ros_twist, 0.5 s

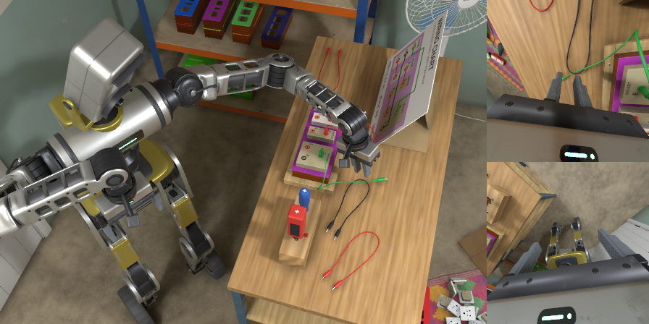R 330 -91 404, 0 0 -100, 0 -100 0, 110. L 436 533 112, 20 10 -97, -96 -18 -22, 22. Base. Camera 1011 -212 1505, -48 30 -82, 61 79 -7

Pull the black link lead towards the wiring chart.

right_twist: {linear: {x: 0.000, y: 0.000, z: 0.000}, angular: {x: 0.00, y: 0.00, z: 0.00}}
right_gripper: {position: 0.110}
left_twist: {linear: {x: 0.047, y: 0.011, z: -0.154}, angular: {x: -0.19, y: 0.37, z: 0.12}}
left_gripper: {position: 0.022}
cmd_vel: {linear: {x: 0.000, y: 0.000}, angular: {z: 0.000}}
